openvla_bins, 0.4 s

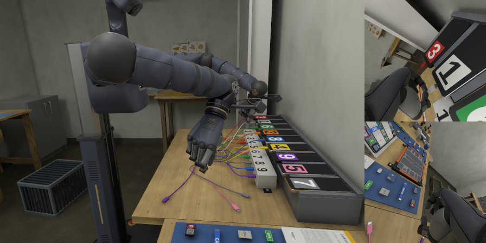R 61 122 593, -12 93 35, -43 27 -86, 9, tips 18 30 106, 18 64 107, 6 43 74, -10 40 66, -22 39 60. L 334 7 1191, -21 93 31, -13 29 -95, 0, tips 17 -38 107, 19 -51 109, 7 -46 62, -10 -44 55, -22 -42 50. Base. Camera 432, -5 -96 -28

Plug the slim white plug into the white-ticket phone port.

128 128 128 128 128 128 23 128 128 128 128 128 128 128 128 128 128 128 128 128 128 128 130 127 128 128 128 128 0 129 120 121 130 134 120 128 128 128 127 128 129 128 128 128 128 128 128
